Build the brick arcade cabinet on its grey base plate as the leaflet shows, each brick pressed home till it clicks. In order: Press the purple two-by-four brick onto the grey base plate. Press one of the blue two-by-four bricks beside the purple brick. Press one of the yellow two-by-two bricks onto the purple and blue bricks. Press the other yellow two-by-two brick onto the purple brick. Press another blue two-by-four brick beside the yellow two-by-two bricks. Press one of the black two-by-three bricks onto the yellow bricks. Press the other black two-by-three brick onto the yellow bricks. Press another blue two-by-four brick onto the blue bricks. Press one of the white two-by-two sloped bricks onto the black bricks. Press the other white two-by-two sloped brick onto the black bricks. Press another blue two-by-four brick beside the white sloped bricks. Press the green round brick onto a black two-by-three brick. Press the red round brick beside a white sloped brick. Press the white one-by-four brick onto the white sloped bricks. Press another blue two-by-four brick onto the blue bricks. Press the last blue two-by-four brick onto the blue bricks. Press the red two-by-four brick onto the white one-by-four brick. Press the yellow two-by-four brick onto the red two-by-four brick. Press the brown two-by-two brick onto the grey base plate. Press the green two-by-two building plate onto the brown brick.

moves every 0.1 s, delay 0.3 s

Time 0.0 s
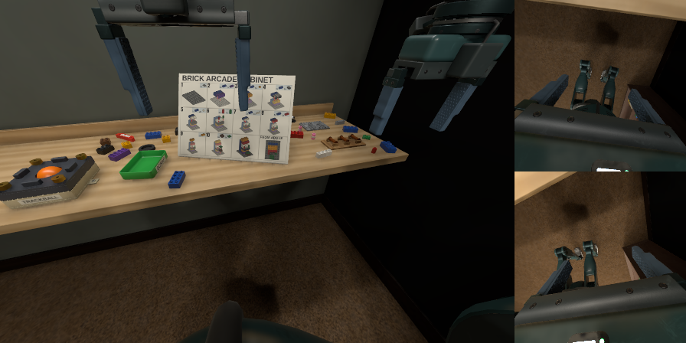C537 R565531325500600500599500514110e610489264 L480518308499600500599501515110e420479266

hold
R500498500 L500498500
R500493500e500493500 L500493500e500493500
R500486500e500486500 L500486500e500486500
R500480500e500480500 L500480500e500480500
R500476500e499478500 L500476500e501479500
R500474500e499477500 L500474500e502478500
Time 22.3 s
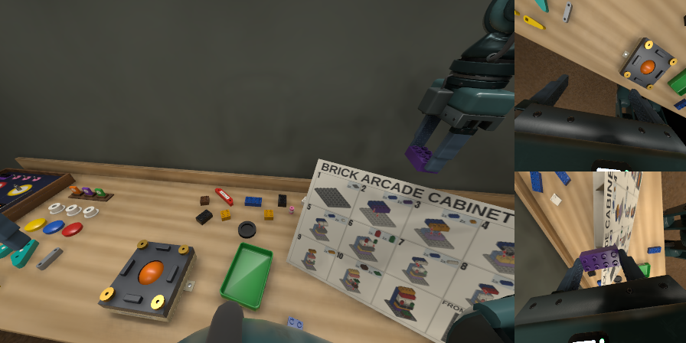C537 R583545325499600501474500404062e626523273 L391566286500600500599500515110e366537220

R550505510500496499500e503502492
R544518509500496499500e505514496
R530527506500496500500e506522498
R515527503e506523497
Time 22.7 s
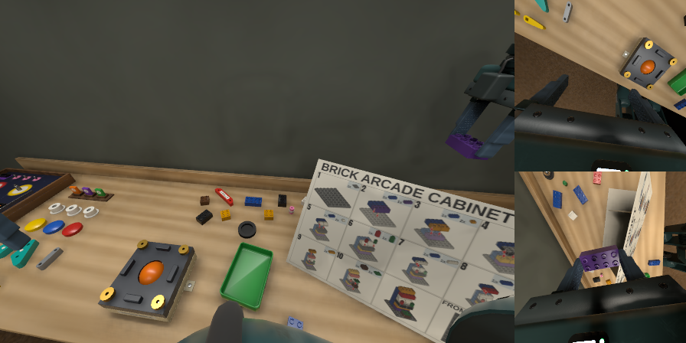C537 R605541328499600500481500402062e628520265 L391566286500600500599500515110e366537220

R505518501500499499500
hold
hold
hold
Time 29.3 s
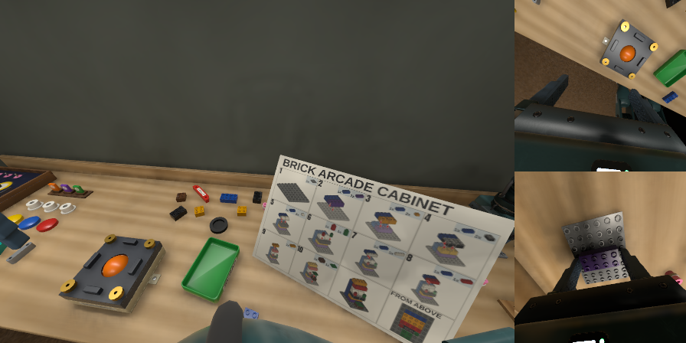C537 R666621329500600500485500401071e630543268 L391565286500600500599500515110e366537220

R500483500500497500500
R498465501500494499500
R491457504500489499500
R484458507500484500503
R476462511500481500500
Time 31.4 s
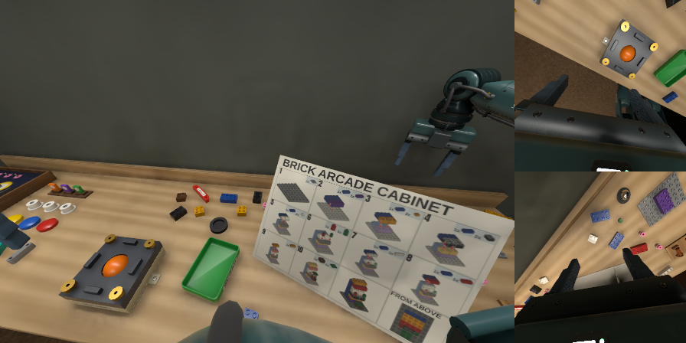C537 R613572355501600500580499441079e623530282 L391565286500600500599500515110e366537220

hold
hold
B500503500
B500508500
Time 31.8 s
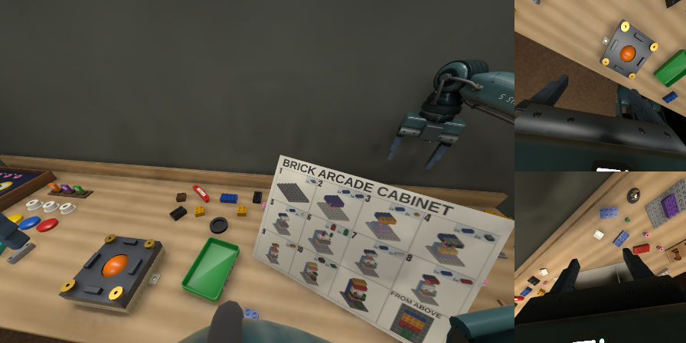C537 R608570357500600500585500447079e621529284 L391565286500600500599500515110e366537220

B500514500
B500519500
B500523500
B500527500
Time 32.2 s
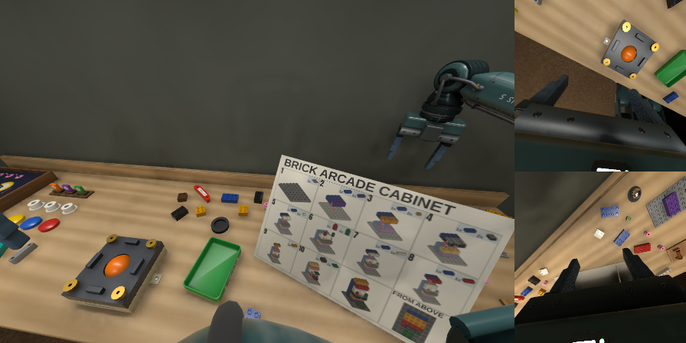C537 R608570357500600500584500446079e622529284 L391565286500600500599500515110e367537220

B500531500
B500534501
B500536501
B499538500
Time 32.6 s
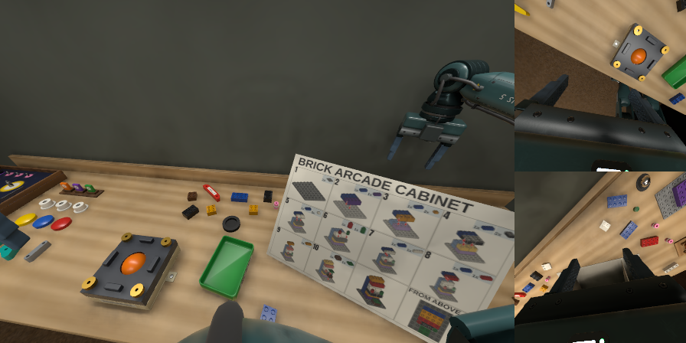C537 R608570357500600500584500446079e623529284 L391565286500600500599500515110e368537220

B499538500
B500537500
B500535500
B500533500
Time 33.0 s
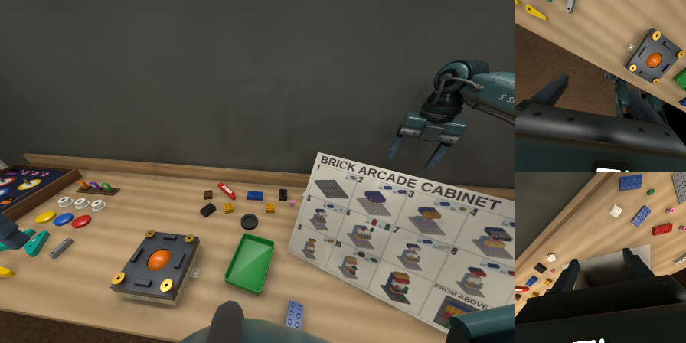C537 R608570357500600500584500446079e623529284 L391565286500600500599500515110e368537220

B500530501
B500526501
B500522500
B500517500
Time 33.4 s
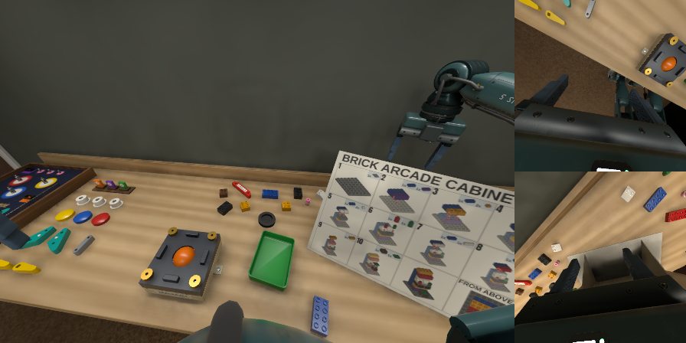C537 R608570357500600500584500446079e623529284 L391565286500600500599500515110e368537220

B500512500
B500507500
hold
hold
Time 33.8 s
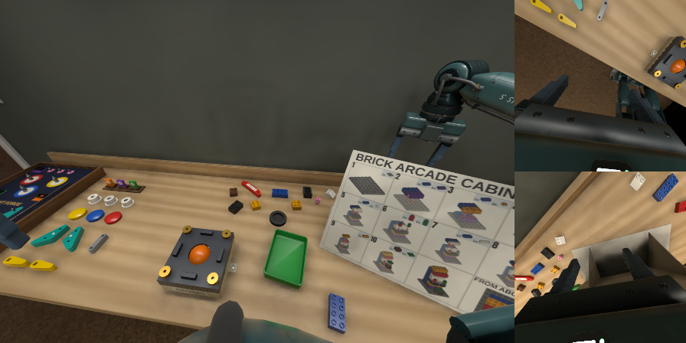C537 R609570357500600500584500446079e622529284 L391565286500600500599500515110e367537220

hold
R487497509500498500500
R472495518500496500500
R459501526500494500500
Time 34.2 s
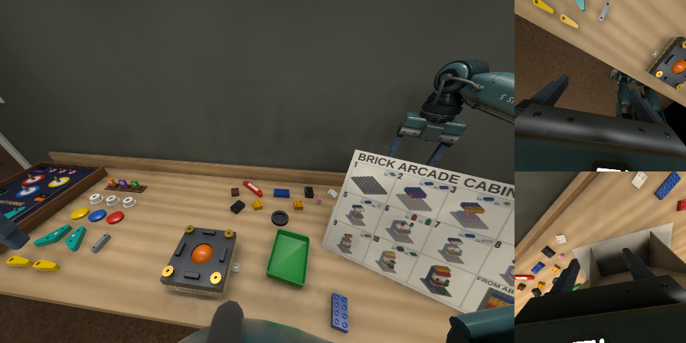C537 R608570357500600500584500446079e621529284 L391565286500600500599500515110e366537220

R455509529500493500500
R454514530500493500500
R454515530500493500500
R452516529500493500500
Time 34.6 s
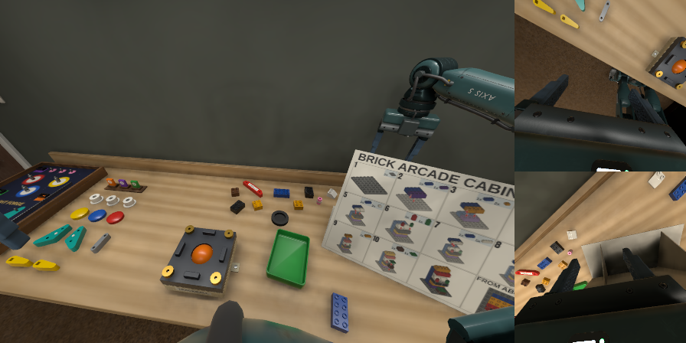C537 R596570365500600500588500452079e616527291 L391565286500600500599500515110e366537220

R451516527500493500500
R450517522501493500500
R448518517501493500500
R448518511501493500500e466504518
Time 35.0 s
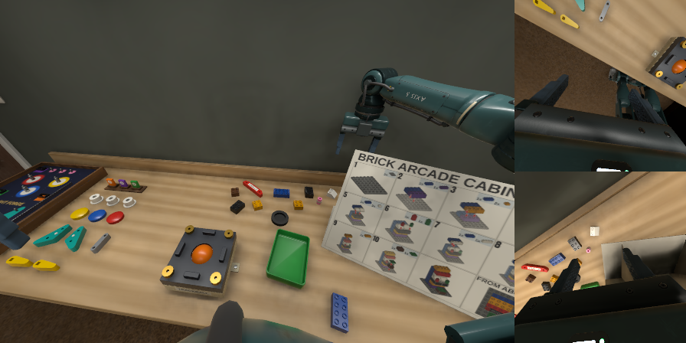C537 R576577377500600499592499461079e601527305 L391565286500600500599500515110e366537220

R448519506500493501500
R447520501500493500500
R447522497500493500500
R451527495501493500500
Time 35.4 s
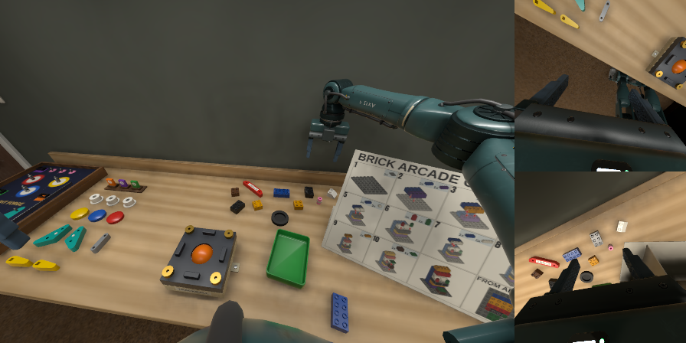C537 R554584383500600500596500471079e586530314 L391565286500600500599500515110e366537220

R456534494501493501500
R465542495500493501500
R474546497500494500500
R485544499500494500500
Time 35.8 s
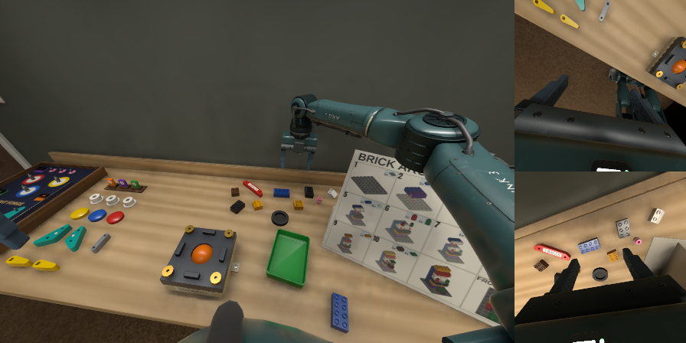C537 R533595382500600500598500481079e574534318 L391565286500600500599500515110e366537220

R493535500500495500500
R498520500
hold
R501500500
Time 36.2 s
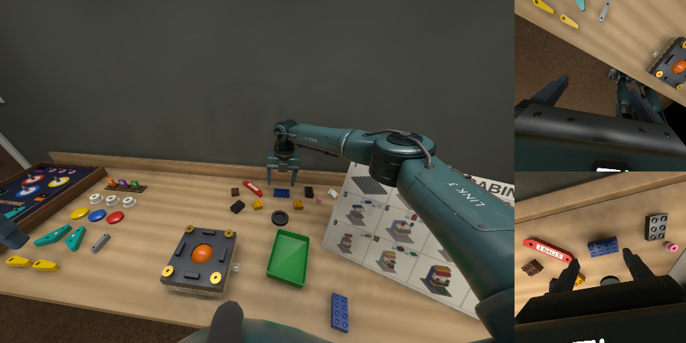C537 R523613381500600500599500490079e565543320 L391565286500600500599500515110e366537220

hold
R501501500500500500496
R505507500
R508514500500501500500
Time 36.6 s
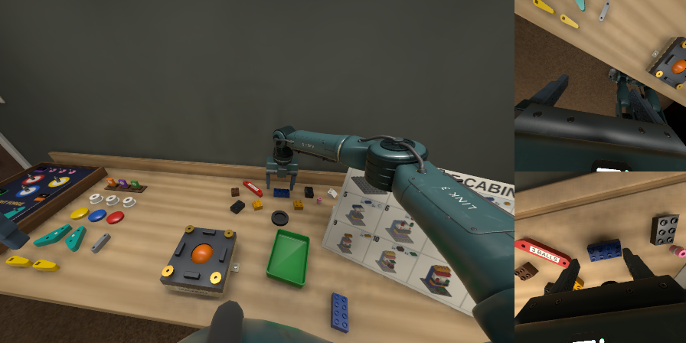C537 R523616380500600500600500491079e564546320 L391565286500600500599500515110e366537220

R507517500
R503515500
R500508500
hold
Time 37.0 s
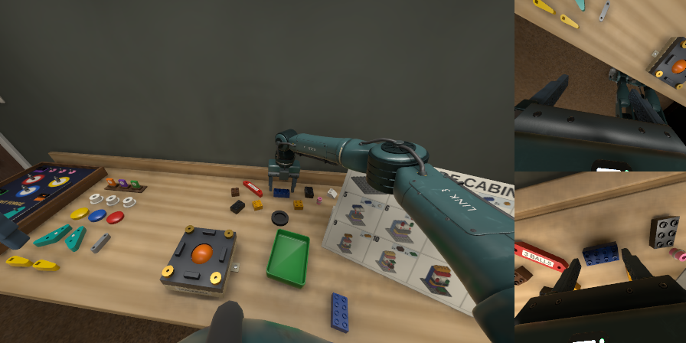C537 R525620380500600500600500490075e565547320 L391565286500600500599500515110e366537220

hold
R500500500500500501477
hold
R500500500500500500500
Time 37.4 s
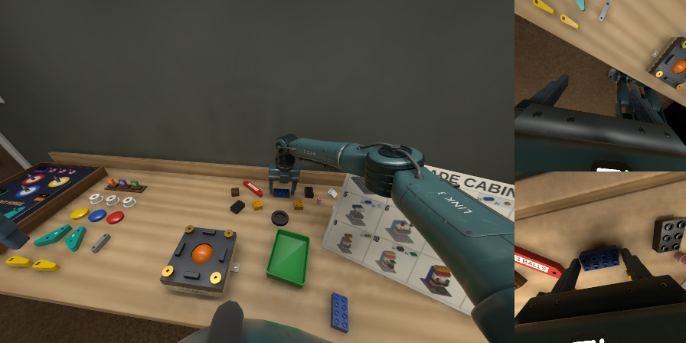C537 R525623380500600500600500490075e565549320 L391565286500600500599500515110e366537220

hold
hold
hold
hold
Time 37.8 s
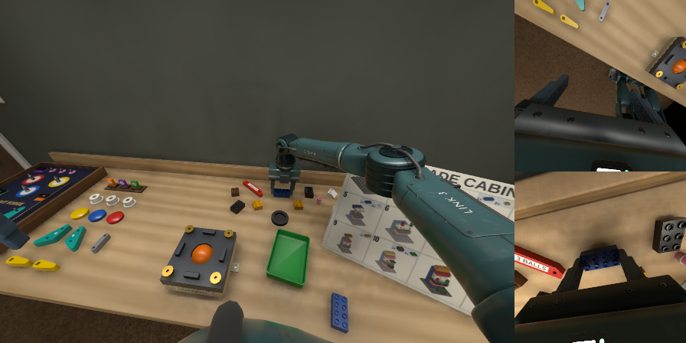C537 R525623380500600500600500490062e565550320 L391565286500600500599500515110e366537220

hold
R500483500500501500500
R501464500500503500500
R501449500500508500500
R501445500500511500500
R500443500500513500500e503470499
R501443500500513500500e501470498
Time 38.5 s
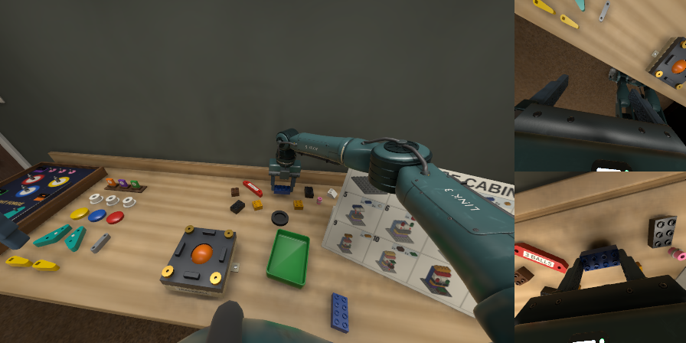C537 R525616380500600500599500489062e567546320 L391565286500600500599500515110e366537220

R502444499500513500500e498469498
R506445499499513499500e498473495
R516449498499513499500
R528456496500513500500
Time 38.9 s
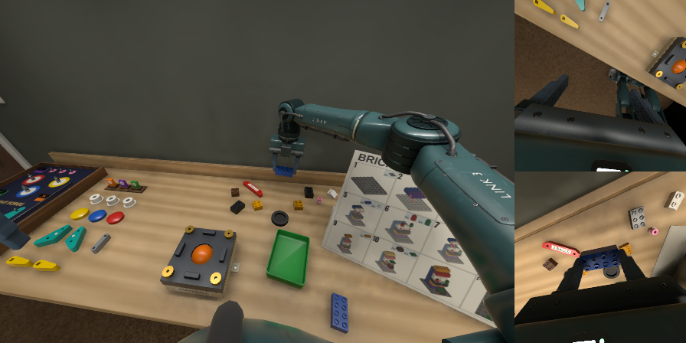C537 R525592381500600501596501471062e569534319 L391565286500600500599500515110e366537220

R542472495500513500500
R551488494500513500500
R555502493500513500500
R556508493500513500500
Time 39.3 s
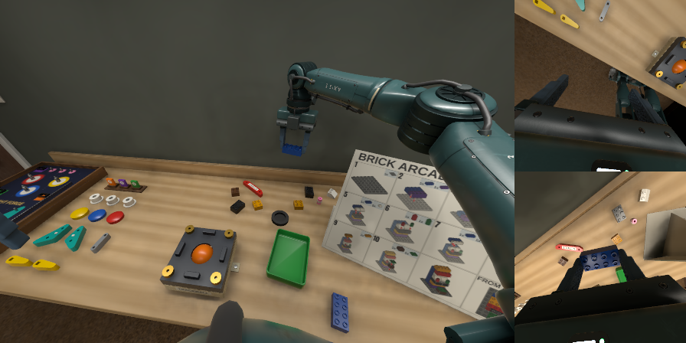C537 R532571380500600500588500453062e572523317 L391565286500600500599500515110e367537220

R555511493500513500500
R554512493500513500500
R555512493500513500500
R554511493499513500500e527504481
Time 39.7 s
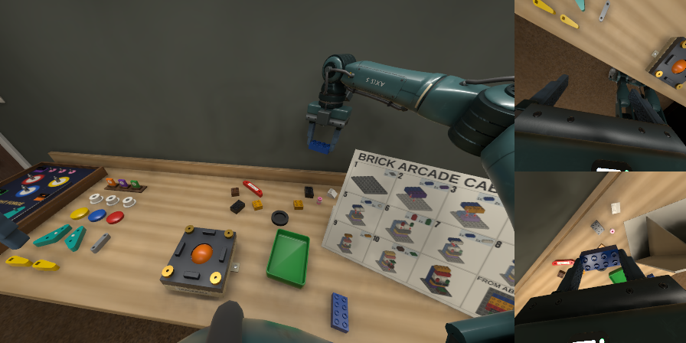C537 R554569377500600500578500437062e589523311 L391565286500600500599500515110e366537220

R554511490499513500500
R553511488500513500500
R553512485500513499500
R552511482500513499500
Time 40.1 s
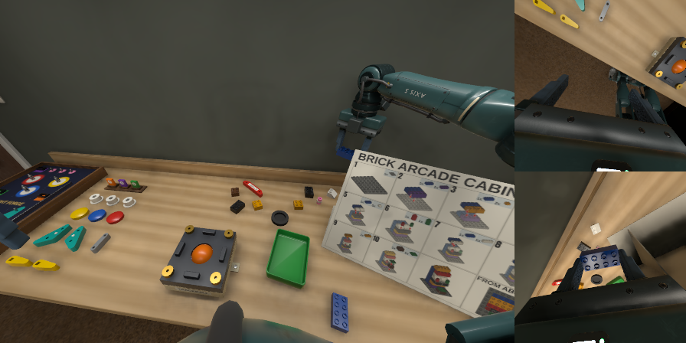C537 R577574374500600500564500424062e602526304 L391565286500600500599500515110e366537220

R551510479500513500500
R550510477500513500500
R549510475500513500500
R549509473500513500500
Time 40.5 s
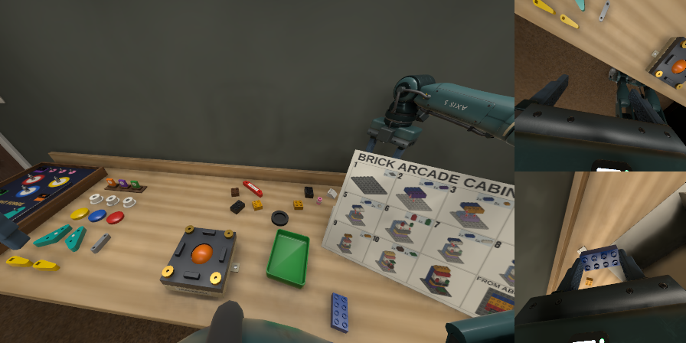C537 R600579368500600500549500413062e613529294 L391565286500600500599500515110e366537220

R549509472500513500500
R548509472500513500500
R548510472500513500500
R548510472500513500500
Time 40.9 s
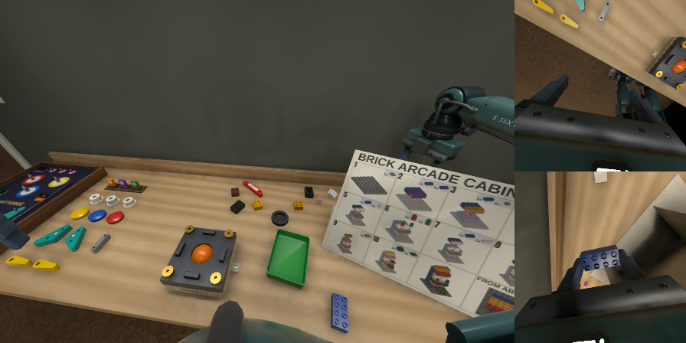C537 R621583357500600500531500405062e623533283 L391565286500600500599500515110e366537220

R548510473500513499500
R548509473499513499500
R547509473499513500500
R546509473500513500500
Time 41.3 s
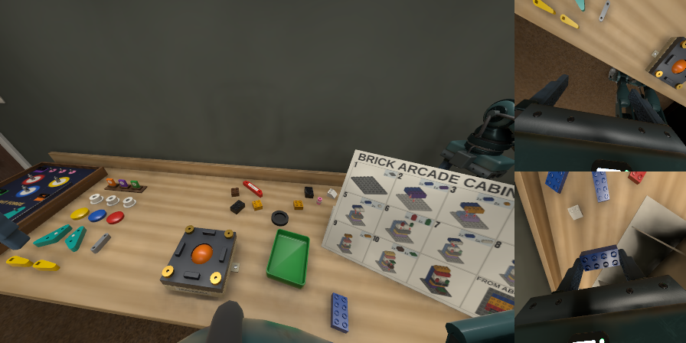C537 R642587345499600500512500401062e629537272 L391565286500600500599500515110e366537220

R539508478501511500500
R531506483500508500500
R517503491
R506501497500501499500
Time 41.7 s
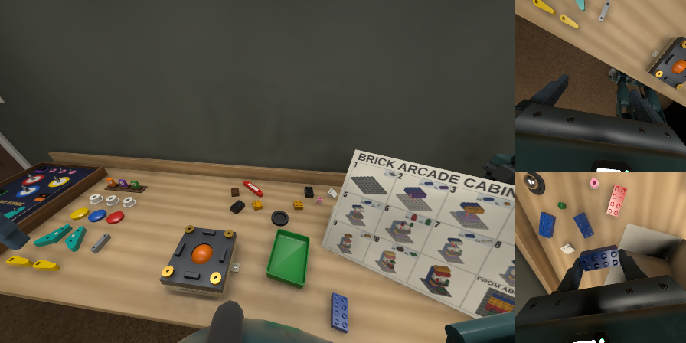C537 R662591334500600500493500400062e631539266 L391565286500600500599500515110e366537220

hold
hold
hold
hold
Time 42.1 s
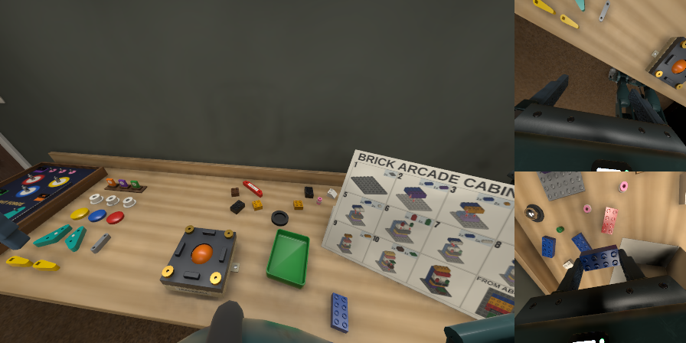C537 R670593329500600500486500401062e631540265 L391565286500600500599500515110e366537220

R499500500
hold
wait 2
B500499500
B501495500
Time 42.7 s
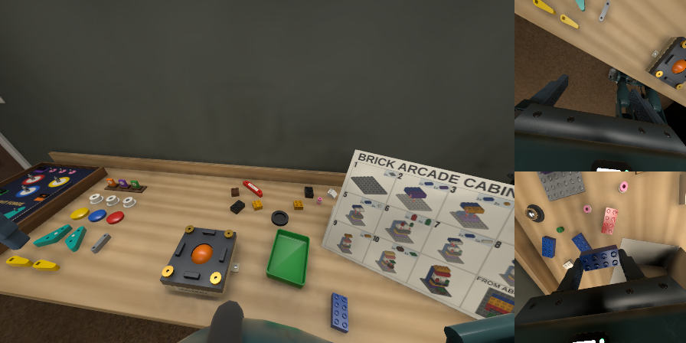C537 R670593329500600500486500401062e631540265 L391565286500600500599500515110e366537220

B501488500
B502481500
B502475500
B502471499
B503467499
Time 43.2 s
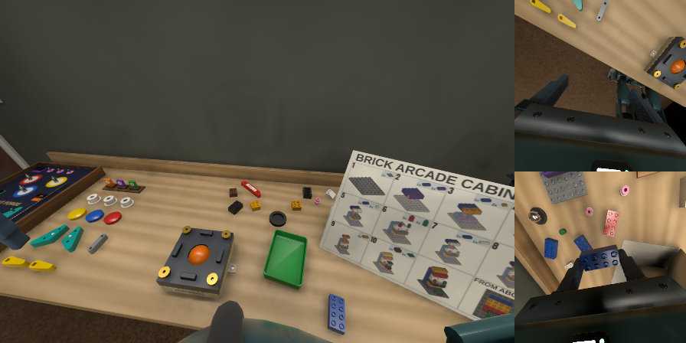C537 R670592329501600500486500401062e631540265 L391565286500600500599500515110e366537220

B503465500
R500501501 B503465500
B503464500
B503466499
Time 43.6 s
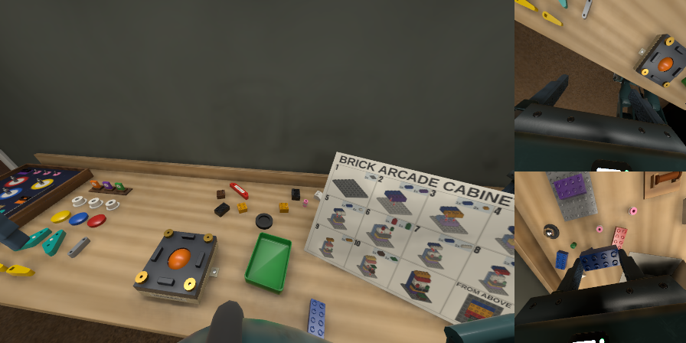C537 R670593329500600500486500401062e629540265 L391565286500600500599500515110e365537220

B503468499
B503472500
B502478500
B502483500
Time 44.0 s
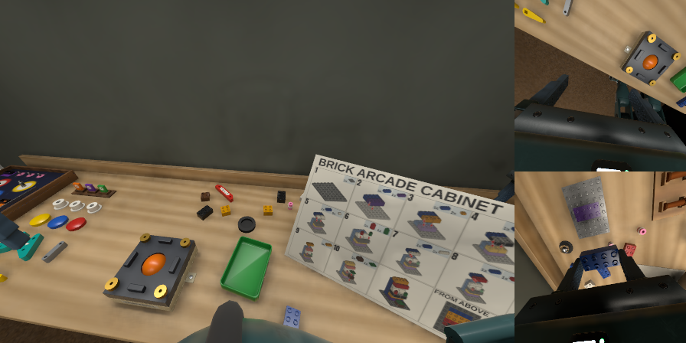C537 R670593329500600500486500401062e629540265 L391565286500600500599500515110e365537220

B501489500
hold
hold
hold
